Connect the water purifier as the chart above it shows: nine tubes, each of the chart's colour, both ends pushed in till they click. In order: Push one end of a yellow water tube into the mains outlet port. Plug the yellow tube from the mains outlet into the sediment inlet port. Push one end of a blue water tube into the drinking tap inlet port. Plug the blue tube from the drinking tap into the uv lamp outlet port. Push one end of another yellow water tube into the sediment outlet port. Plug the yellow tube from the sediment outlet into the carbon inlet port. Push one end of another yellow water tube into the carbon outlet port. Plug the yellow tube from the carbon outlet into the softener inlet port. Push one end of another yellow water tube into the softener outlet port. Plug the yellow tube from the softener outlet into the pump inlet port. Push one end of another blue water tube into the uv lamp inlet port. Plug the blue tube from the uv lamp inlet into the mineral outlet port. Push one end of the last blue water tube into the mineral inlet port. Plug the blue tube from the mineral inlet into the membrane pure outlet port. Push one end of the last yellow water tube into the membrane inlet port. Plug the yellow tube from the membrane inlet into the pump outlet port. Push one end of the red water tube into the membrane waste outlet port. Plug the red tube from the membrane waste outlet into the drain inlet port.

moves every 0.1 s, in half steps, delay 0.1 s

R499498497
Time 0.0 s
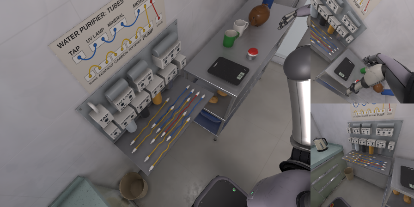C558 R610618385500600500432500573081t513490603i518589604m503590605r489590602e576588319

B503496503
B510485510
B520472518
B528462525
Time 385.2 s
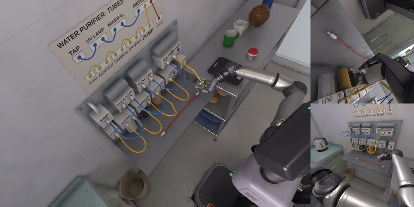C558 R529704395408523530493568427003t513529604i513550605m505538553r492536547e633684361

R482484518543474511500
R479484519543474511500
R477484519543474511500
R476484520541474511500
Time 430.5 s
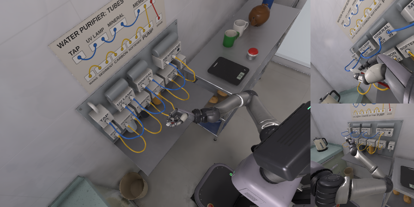C558 R488663323426486434435488575003t514527604i513549605m505537553r491536547e592703371

R515416515492506508500t501505499i501494498e505434513
R513438510m500500501
Rr500499501
R502488501499502502500
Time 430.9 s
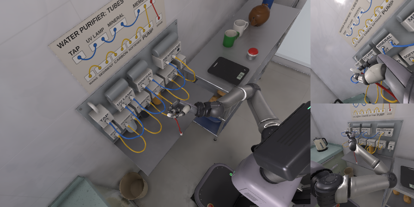C558 R490650326425481437438488577004t514527605i513549605m505537553r491536547e593694372

hold
hold
hold
hold
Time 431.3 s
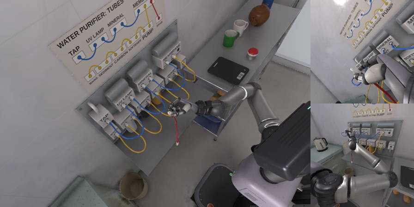C558 R491649326425480437438488578004t514527605i513549605m505537554r491535548e593695372

hold
R499498497501500498500
hold
R499498497
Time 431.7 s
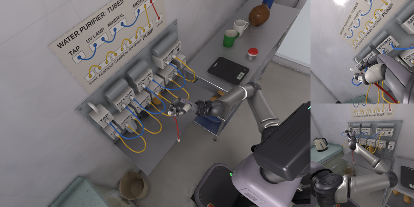C558 R491649326425480437438488578004t514527605i513549605m505537554r491535548e593694372

hold
hold
hold
R525500523485502494500t500508498i501493498m500500501e548476500
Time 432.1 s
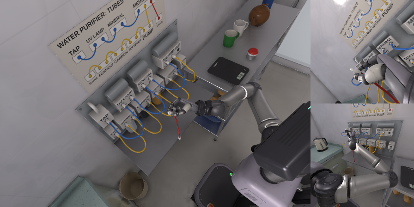C558 R491649326425481437438489578004t514527605i513549605m505537554r491535548e593694372

R551500549471504486500t500509497i501492497m500501500e597456497
R574498572458506480500i502491497m500500499r500501499e633444488
R584496579455508479500e640446476
R584496579453508478500t501511497i502489496m500500499
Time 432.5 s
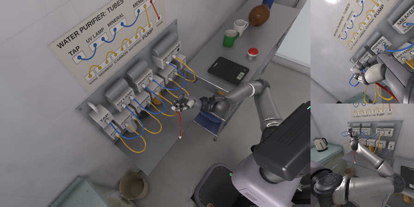C558 R498649335422477442440505579004t514527604i514549605m506538554r491536548e610687371

R583496580453508478500t501513496i502487495
R582496580454508476500t501515495i502485494
R583496582455508479500t501516494i502483493
R581496581453508478500t502518493i503481492
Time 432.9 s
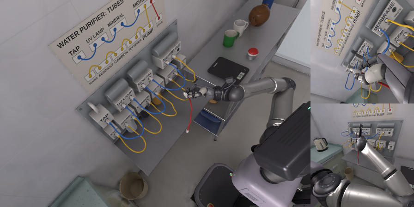C558 R512649349416474453446534577003t513528604i514549605m506538553r491536547e630681363

R577498584453508478500t503519493
R570500586453508478500t502517494i503483493
R563504589453506478500t503519493i504481492
R552508593453506478500t502517494i503483493
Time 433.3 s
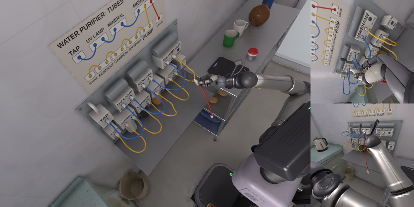C558 R524649363410474464456559568003t513528604i513549605m506538553r491536547e640681355

R544512597453506478500t502511497i502489496
R536514600453506478500t502508498i502491497r500500499
R530518604453508478500
R526518604455508479500
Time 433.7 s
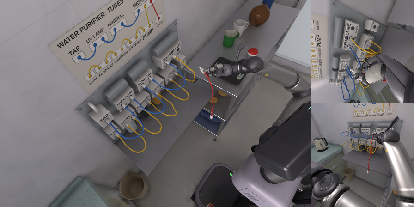C558 R531651380406477474466579550004t513527605i514549605m506538553r491536547e640681356

R521520604455508477500
R511520598455508477500
R495520591453508478500t502510497
R471520581455508479500t502512496i501488496
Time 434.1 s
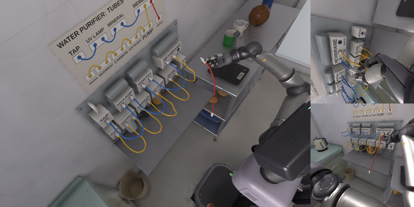C558 R535654397403483483479593529004t513527605i514549605m506538553r491536546e632680362

R449520570455508479500t503514495i502486495
R431520556459508479500t503516495i502484494
R422516546463508480500t503517494i503482493
R428514537469506485500t502515495i502484494
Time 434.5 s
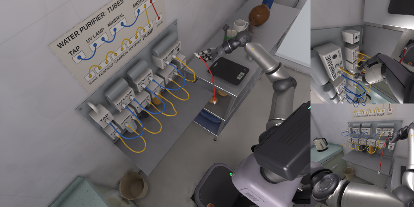C558 R527658409401492490491599506003t514528604i513549605m506538553r491536546e616678369

R439508533477506488500t502513496i502486495
R451504529482504492500t503511497i501488495
R459500526487504495500t503508498i502491497
R473500519
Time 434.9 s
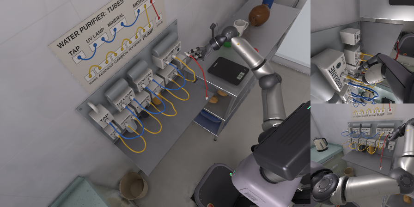C558 R517660415400497493498600492003t514528604i514549606m506538553r491536546e603675372

R485498509497502497500
R495498502
hold
hold
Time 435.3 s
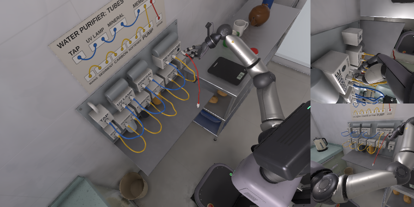C558 R514660417400499494500599489004t514527605i514549606m506538553r491536546e600674372

hold
hold
hold
hold
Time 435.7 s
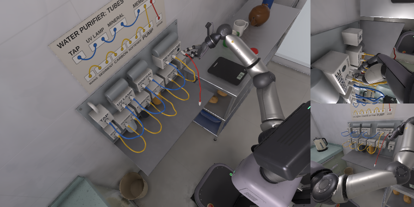C558 R514660417400499494500599489004t514527605i514549606m506538553r491536546e600674372

hold
hold
hold
hold
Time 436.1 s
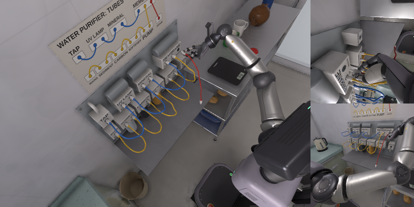C558 R514660417400499494500599489004t514527605i514549606m506538553r491536546e600674372

hold
hold
hold
hold
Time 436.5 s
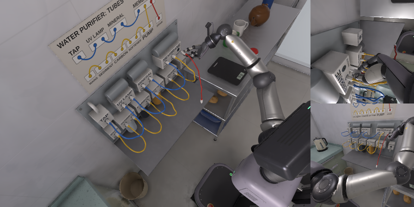C558 R514660417400499494500599489004t514527605i514549606m506538553r491536546e600674372

hold
hold
hold
hold
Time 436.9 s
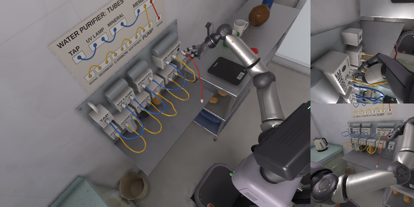C558 R514660417400499494500599489004t514527605i514549606m506538553r491536546e600674372

R491496505
R484496513
R480496518
R480496518
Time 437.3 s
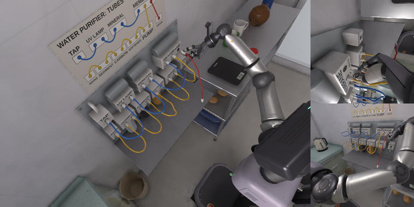C558 R513660419400499494500599489003t514528604i514549606m506538553r491536546e597673372

R486496514499498502500
R492496510499496502500
R496496505499496502500
R497496503499496502500
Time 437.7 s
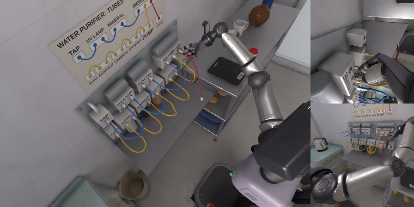C558 R510660421400498493499599489003t514528604i514549606m506538553r491536546e592671372

Rt502510497i501488496
R497498501500498500500t503511496i502486494
Rt503513495i502484493
Rt503515495i503483493
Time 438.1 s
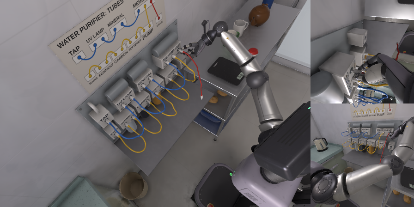C558 R510660422400498491499599489003t514528604i514549605m506538553r491536546e591671372

Rt503518493i504482492
Rt503519493i504481492
hold
Rt503518493
